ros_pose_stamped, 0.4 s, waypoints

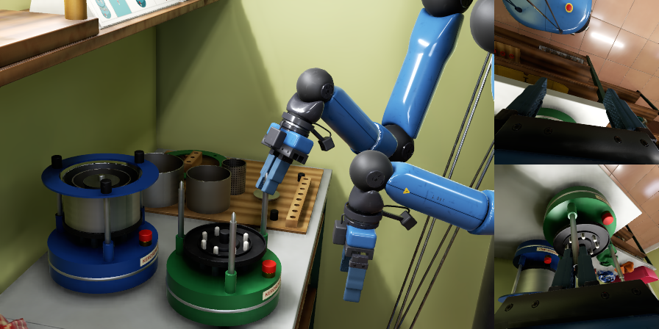R 454 105 224, 37 29 -88, -61 79 0, 11. L 282 235 100, 6 0 -100, 0 100 0, 94. Base. Camera 429 1271 719, 5 -93 -36, -100 -8 5
right_pose: {position: {x: 0.4535, y: 0.1047, z: 0.2242}, orientation: {x: -0.314, y: 0.918, z: 0.078, w: 0.229}}
right_gripper: {position: 0.0112}
left_pose: {position: {x: 0.2816, y: 0.2350, z: 0.0998}, orientation: {x: 0.002, y: 1.000, z: 0.001, w: 0.029}}
left_gripper: {position: 0.0940}
base: {forward: 0.0000, left: 0.0000, turn_left: 0.000}

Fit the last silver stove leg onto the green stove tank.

right_pose: {position: {x: 0.4535, y: 0.1042, z: 0.2151}, orientation: {x: -0.314, y: 0.918, z: 0.078, w: 0.229}}
right_gripper: {position: 0.0002}
left_pose: {position: {x: 0.2815, y: 0.2350, z: 0.0998}, orientation: {x: 0.002, y: 1.000, z: 0.001, w: 0.029}}
